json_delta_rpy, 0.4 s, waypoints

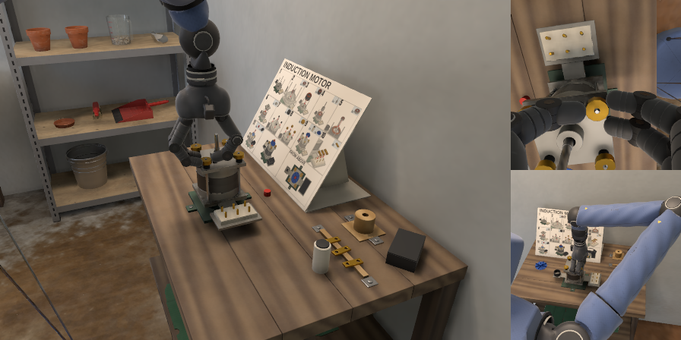R 630 -97 140, 0 0 -100, -99 11 0, 19, tips 0 -22 159, 15 20 160, -15 20 160. Base. Camera 481 -882 542, 28 84 -47, 95 -31 0

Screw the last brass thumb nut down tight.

{"arm": {"position": {"x": -2.0, "y": 0.3, "z": -0.9}, "rotation": {"roll": 0.0, "pitch": 0.0, "yaw": -4.8}, "grip": 0.11, "thumb": {"thumb_x": 0.0, "thumb_y": -1.6, "thumb_z": 0.0}, "index": {"index_x": 0.0, "index_y": -1.2, "index_z": -0.9}, "middle": {"middle_x": 0.0, "middle_y": -7.6, "middle_z": 0.0}}, "base": {"forward": 0.1, "left": 0.0, "turn_left": 0.0}}
